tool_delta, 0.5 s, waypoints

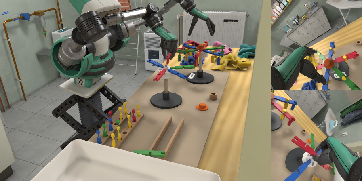R 122 408 1161, -11 98 -15, 89 3 -45, 1, tips 15 36 124, 16 59 125, 7 45 63, -10 42 56, -22 42 51. L 324 374 1402, 0 100 -1, -97 0 25, 96, tips 15 12 123, 21 -106 124, 4 -106 125, -13 -107 122, -28 -104 102. Base. Camera 640, -3 44 90, 100 7 0

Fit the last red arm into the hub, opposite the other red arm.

R501501507500501499499t501511497i502489496m500500500r500500500l501499501 L500500500
